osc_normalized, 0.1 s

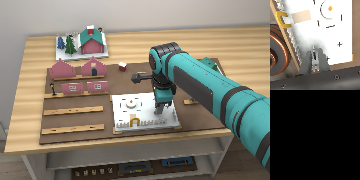R 551 312 57, 0 0 -100, 95 31 0, 16. Camera -108 299 841, 67 10 -73, 18 -98 3

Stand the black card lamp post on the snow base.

[0.001, 0.032, 0.079, 0.000, 0.000, 0.000, 0.70]
